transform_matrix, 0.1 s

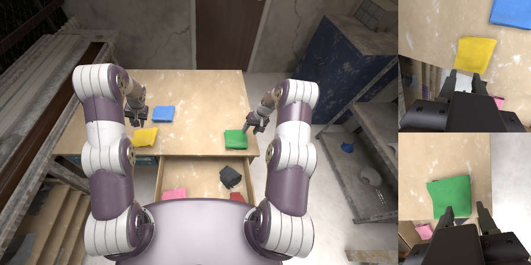R 538 -267 913, 0 16 -99, -1 -99 -16, 50. L 530 301 990, 6 26 -96, 1 -96 -26, 35. Base. Head 0 55. Camera 16 0 1650, 57 0 -82, 0 -100 0
right matrix: 1.000 -0.009 -0.001 0.538 -0.008 -0.987 0.161 -0.267 -0.002 -0.161 -0.987 0.913; gripper: 0.050
left matrix: 0.998 0.007 0.060 0.530 -0.009 -0.965 0.263 0.301 0.060 -0.263 -0.963 0.990; gripper: 0.035
base: 0.000 0.000 0.000
head: -0.001 0.961

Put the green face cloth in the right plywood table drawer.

right matrix: 1.000 -0.026 0.001 0.537 -0.026 -0.988 0.152 -0.267 -0.003 -0.152 -0.988 0.903
head: -0.003 0.961
